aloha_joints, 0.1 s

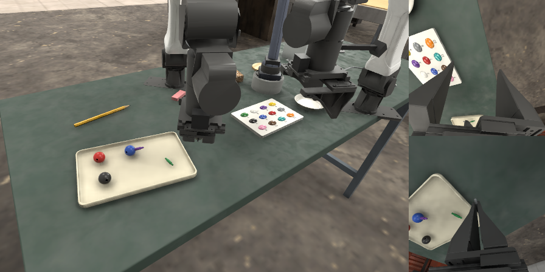R joints 22 27 87 67 91 14, 375 -168 51, -1 -2 -100, -13 99 -2, 4. L joints 48 16 89 77 92 -26, 278 98 110, 0 6 -100, 96 28 2, 75. Camera 790 -109 375, -78 -9 -61, -16 99 6
[0.836, 0.285, 1.552, 1.348, 1.612, -0.449, 1.00, 0.376, 0.476, 1.516, 1.171, 1.589, 0.246, 0.06]

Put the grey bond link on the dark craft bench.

[0.848, 0.266, 1.573, 1.343, 1.612, -0.580, 1.00, 0.487, 0.402, 1.645, 1.109, 1.589, 0.343, 0.00]
